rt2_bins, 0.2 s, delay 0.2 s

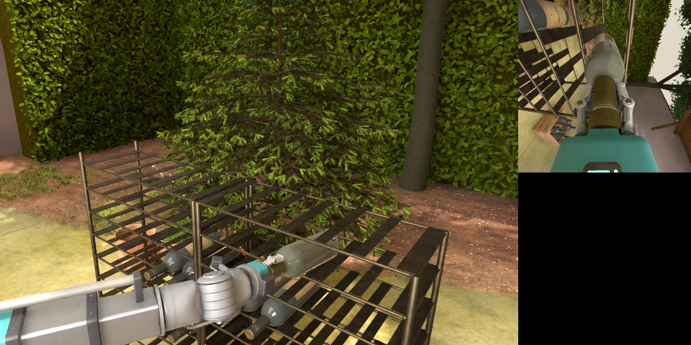R 521 -652 867, 84 -51 -19, 16 -10 98, 31. Camera -213 -684 1323, 95 10 -31, 10 -99 1

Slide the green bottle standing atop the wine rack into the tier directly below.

0 129 127 128 128 128 128 255
